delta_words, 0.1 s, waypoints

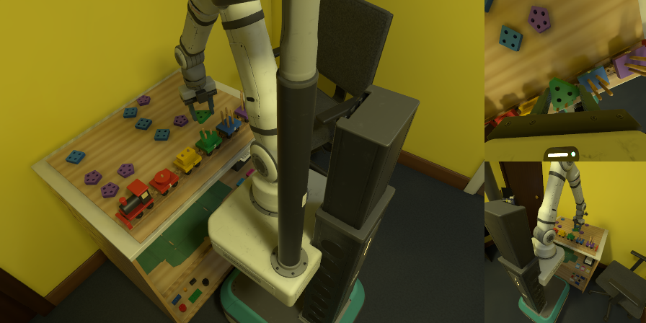R -195 722 875, 0 100 1, 89 0 46, 53. Base. Camera 1620, -6 74 67, 100 9 0

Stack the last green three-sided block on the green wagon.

R right 11 up 1 near 39 cw 5 close 10 B500500500
